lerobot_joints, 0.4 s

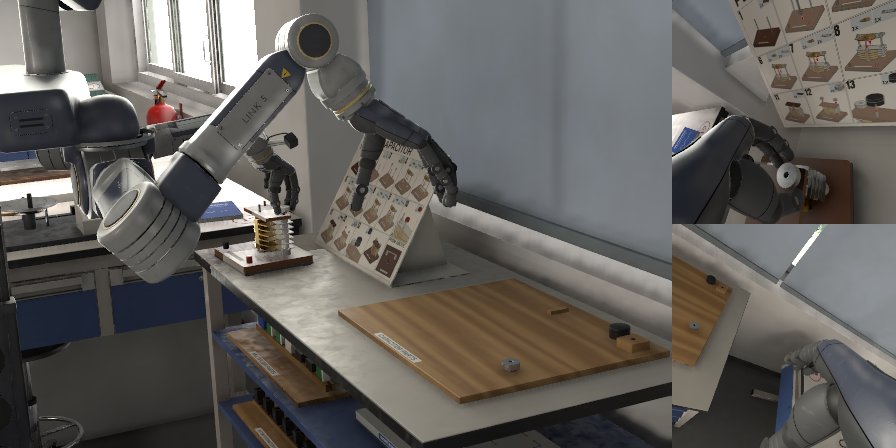R joints 90 91 -48 93 82 -96 14, 401 -490 359, 0 0 -100, 97 -26 0, 96, tips 15 -12 123, 21 106 124, 4 106 125, -13 107 122, -28 104 102. L joints 65 77 -79 74 48 -71 48, 579 486 137, 0 0 -100, -79 -62 0, 32, tips 16 -23 124, 24 -70 125, 6 -70 126, -10 -41 64, -22 -40 58. Torso joints 617. Base. Camera -169 -1663 651, 37 90 -24, 92 -39 -5
{"right_j1.pos": 90.3, "right_j2.pos": 90.6, "right_j3.pos": -47.8, "right_j4.pos": 92.7, "right_j5.pos": 81.8, "right_j6.pos": -96.4, "right_j7.pos": 13.9, "right_grip.pos": 100, "right_thumb_x.pos": 15.0, "right_thumb_y.pos": -12.1, "right_thumb_z.pos": 123.1, "right_index_x.pos": 21.1, "right_index_y.pos": 105.7, "right_index_z.pos": 124.2, "right_middle_x.pos": 4.0, "right_middle_y.pos": 106.3, "right_middle_z.pos": 125.3, "right_ring_x.pos": -12.5, "right_ring_y.pos": 106.7, "right_ring_z.pos": 121.6, "right_little_x.pos": -28.1, "right_little_y.pos": 104.4, "right_little_z.pos": 102.2, "left_j1.pos": 65.0, "left_j2.pos": 76.7, "left_j3.pos": -78.9, "left_j4.pos": 73.8, "left_j5.pos": 47.6, "left_j6.pos": -70.5, "left_j7.pos": 47.6, "left_grip.pos": 33, "left_thumb_x.pos": 15.6, "left_thumb_y.pos": -23.0, "left_thumb_z.pos": 124.4, "left_index_x.pos": 24.1, "left_index_y.pos": -70.3, "left_index_z.pos": 125.4, "left_middle_x.pos": 5.9, "left_middle_y.pos": -69.9, "left_middle_z.pos": 125.6, "left_ring_x.pos": -9.9, "left_ring_y.pos": -40.5, "left_ring_z.pos": 63.9, "left_little_x.pos": -22.0, "left_little_y.pos": -39.8, "left_little_z.pos": 57.8, "t1.pos": 616.9, "forward.pos": 0.0, "left.pos": 0.0, "turn_left.pos": 0.0}

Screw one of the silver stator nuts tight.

{"right_j1.pos": 90.3, "right_j2.pos": 90.8, "right_j3.pos": -47.7, "right_j4.pos": 92.6, "right_j5.pos": 82.0, "right_j6.pos": -96.5, "right_j7.pos": 13.8, "right_grip.pos": 100, "right_thumb_x.pos": 14.9, "right_thumb_y.pos": -12.0, "right_thumb_z.pos": 123.1, "right_index_x.pos": 21.1, "right_index_y.pos": 105.6, "right_index_z.pos": 124.2, "right_middle_x.pos": 3.9, "right_middle_y.pos": 106.3, "right_middle_z.pos": 125.3, "right_ring_x.pos": -12.6, "right_ring_y.pos": 106.7, "right_ring_z.pos": 121.6, "right_little_x.pos": -28.2, "right_little_y.pos": 104.3, "right_little_z.pos": 102.2, "left_j1.pos": 48.5, "left_j2.pos": 79.2, "left_j3.pos": -77.8, "left_j4.pos": 59.4, "left_j5.pos": 37.6, "left_j6.pos": -95.9, "left_j7.pos": 89.6, "left_grip.pos": 33, "left_thumb_x.pos": 15.5, "left_thumb_y.pos": -22.3, "left_thumb_z.pos": 124.1, "left_index_x.pos": 24.1, "left_index_y.pos": -69.5, "left_index_z.pos": 125.5, "left_middle_x.pos": 5.9, "left_middle_y.pos": -69.6, "left_middle_z.pos": 125.6, "left_ring_x.pos": -10.0, "left_ring_y.pos": -40.4, "left_ring_z.pos": 65.9, "left_little_x.pos": -21.7, "left_little_y.pos": -39.7, "left_little_z.pos": 58.3, "t1.pos": 615.7, "forward.pos": 0.0, "left.pos": 0.0, "turn_left.pos": 0.0}
